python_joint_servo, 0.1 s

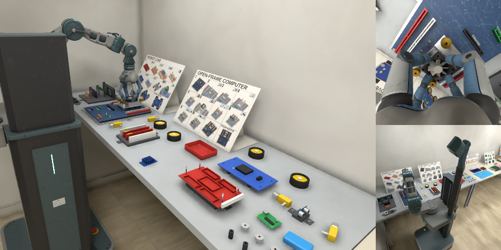R joints 6 93 50 68 -1 62 -98, 152 -507 78, 1 0 -100, 100 0 1, 53, tips 0 -36 157, 35 0 157, 0 36 157, -37 0 157. Torso joints 589. Base. Camera -1248 165 558, 73 -57 -39, -60 -80 5
arm.servo_j([0.109, 1.618, 0.875, 1.183, -0.020, 1.081, -1.705])
arm.gripper.move(0.053)
arm.move_thumb(0.000, -0.036, 0.157)
arm.move_index(0.035, 0.000, 0.157)
arm.move_middle(0.000, 0.036, 0.157)
arm.move_ring(-0.037, 0.000, 0.157)
torso.move(0.589)
base.move(0.000, 0.000, 0.000)

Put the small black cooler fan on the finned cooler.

arm.servo_j([0.113, 1.615, 0.893, 1.183, -0.021, 1.066, -1.705])
arm.gripper.move(0.039)
arm.move_thumb(0.000, -0.017, 0.150)
arm.move_index(0.007, 0.002, 0.144)
arm.move_middle(0.004, 0.004, 0.142)
arm.move_ring(-0.005, 0.002, 0.142)
